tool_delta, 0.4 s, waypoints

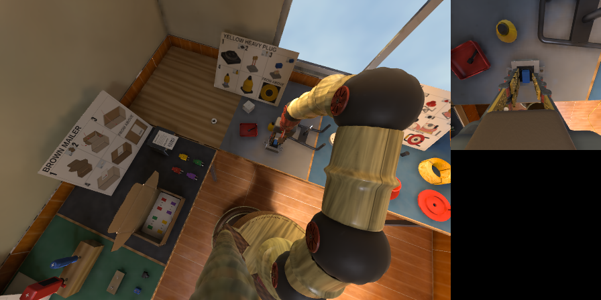R 267 869 384, 0 100 0, 93 0 -36, 32. Base. Camera 1720, 0 93 36, 100 0 0

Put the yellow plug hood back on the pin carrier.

R529489459500500447528 B500500500
